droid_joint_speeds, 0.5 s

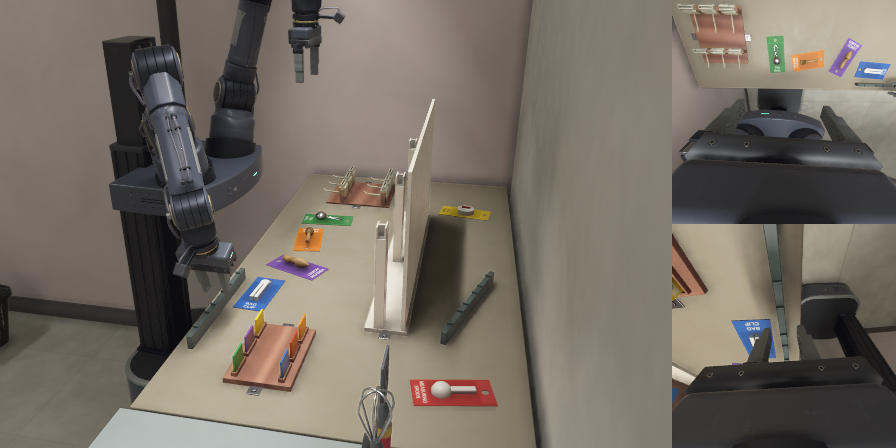R joints 50 40 -8 82 4 59 29, 334 -526 61, -3 34 -94, -100 -7 0, 36. L joints -47 25 -4 77 -13 93 45, 377 -13 432, 0 0 -100, 0 -100 0, 110. Torso joints 527. Base. Camera 913 -1577 717, -26 88 -40, 96 28 0

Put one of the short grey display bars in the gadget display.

[0.02, 0.10, 0.01, -0.01, 0.02, -0.11, -0.03, 1.00, 0.00, 0.00, 0.00, 0.00, 0.00, 0.00, 0.00, 0.00, 0.000, 0.000, 0.000, 0.000]
